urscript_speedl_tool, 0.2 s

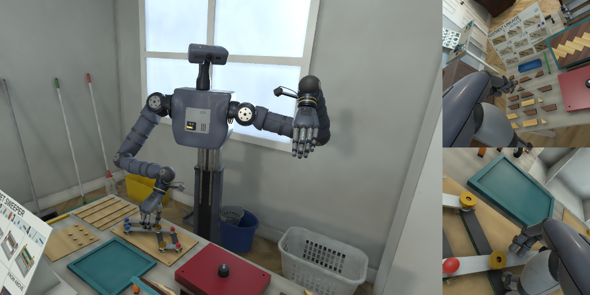R -254 670 959, 1 100 0, -55 0 -84, 31, tips 15 24 124, 24 70 125, 6 69 125, -10 40 66, -22 39 60. L 262 247 812, 0 100 0, 27 0 96, 96, tips 15 12 123, 21 -106 124, 4 -106 125, -13 -107 122, -28 -104 102. Base. Camera 718, 2 30 95, 100 -6 0

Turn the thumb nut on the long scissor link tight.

speedl(in_tool([0.111, 0.006, -0.001, 0.00, 0.00, 0.00]), a=5) # right
rq_move(173) # right
set_thumb([0.000, 0.000, 0.000]) # right
set_index([0.001, 0.009, 0.002]) # right
set_middle([0.000, 0.000, 0.000]) # right
set_ring([0.000, 0.000, 0.000]) # right
set_little([0.000, 0.000, 0.000]) # right
speedl(in_tool([-0.003, 0.004, -0.004, 0.00, 0.00, 0.00]), a=5) # left
rq_move(0) # left
set_thumb([0.000, 0.000, 0.000]) # left
set_index([0.000, 0.000, 0.000]) # left
set_middle([0.000, 0.000, 0.000]) # left
set_ring([0.000, 0.000, 0.000]) # left
set_little([0.000, 0.000, 0.000]) # left
set_base([0.000, 0.000, 0.00])
